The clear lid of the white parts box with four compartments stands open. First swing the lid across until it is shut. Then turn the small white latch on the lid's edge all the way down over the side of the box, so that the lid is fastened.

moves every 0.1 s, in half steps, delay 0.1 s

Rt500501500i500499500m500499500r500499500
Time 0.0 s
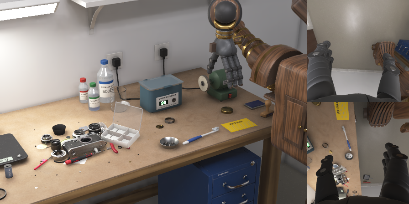C525 R558669676500600500552500415126t500425645i523574647m500574647r477574647e573641755 L638669449500600500448500585126t500576645i523426647m500426647r477426647e703623503

R496498499500496500500t500509500i500491500m500491500r500491500
R491496496498490499500t500512500i500488500m500488500r500488500
R481496493495482497500t500511500i500489500m500489500r500489500
R470496490493474496500t500509499i500490499m500490499r500490499
R459496488493466496500t500507499i500489499m500489499r500489499
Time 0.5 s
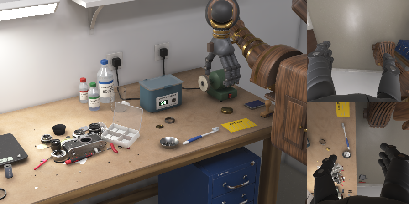C525 R554668674502600497563496422105t500437646i523560647m500560647r477560647e571641754 L638669449500600500448500585126t500576645i523426647m500426647r477426647e703623503

R449496487491458496500t500506500i500489500m500489500r500489500
R438498486487452499500t500506500i500488500m500488500r500488500
R428502488486448502500t500507500i500487500m500487500r500487500
R421508493488444503500t500508500i500488500m500488500r500488500
R418512496489444505500t500509500i500488500m500488500r500488500
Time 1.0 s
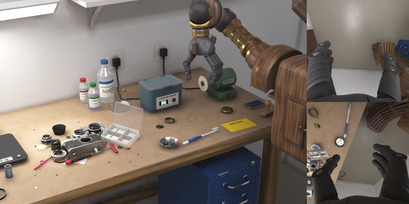C525 R536669671507599488591488460078t500446645i523542647m500542647r477542647e568637751 L637669449500600500448500585126t500576645i523426647m500426647r477426647e703623503

R417516500489446507500t500510499i500488500m500488500r500488500
R415520507490446509500t500510500i500488500m500488500r500488500
R412528514493444512500t500511500i500490500m500490500r500490500
R412534520495444514500t500510500i500495500m500495500r500495500
R416536525498444515500t500511500i500496500m500496500r500496500
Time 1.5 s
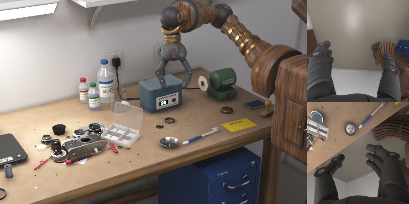C525 R512676674507599485599495513050t500459645i523527647m500527647r477527647e563633747 L637669449500600500448500585126t500576645i523426647m500426647r477426647e703623503

R417538529500444515500t500512500
R416536535502444514500t500508500i500499500m500499500r500499500
R418530543504444515500t500506498i500496499m500496499r500496499
R425528545508446514500t500504500i500499500m500499500r500499500
R435532545509450512500t500505499i500498500m500498500r500498500
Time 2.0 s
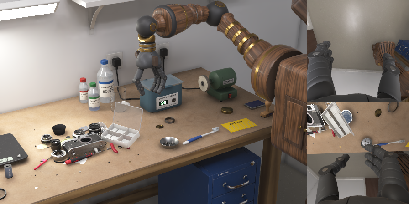C525 R489685684502599490578504562036t500470644i523524646m500524646r477524646e557628741 L638669449500600500448500585126t500576645i523426647m500426647r477426647e703623503

R447536541509458510500t500511498i500495499m500495499r500495499
R458538536508464508500t500502500i500499500m500499500r500499500
R469534529506472507500i500502500m500502500r500502500
R477528521505480505500
R489518511503488503500t500498501
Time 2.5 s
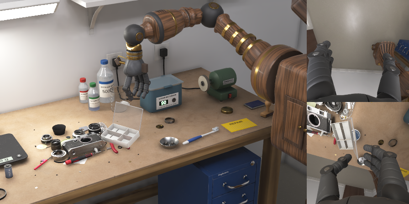C525 R478695694499600496555504583032t500474644i523524646m500524646r477524646e553630739 L637669449500600500448500585126t500576645i523426647m500426647r477426647e703623502

R497504505502496501500
R502498501 L504498501
hold
hold
hold
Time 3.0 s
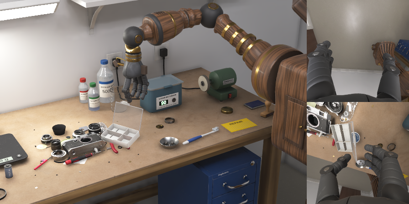C525 R478696694498600498553503585034t500473645i523525646m500525646r477525646e553630739 L638669449500600500448500585126t500576645i523426647m500426647r477426647e704623503

hold
R501498502
hold
hold
hold
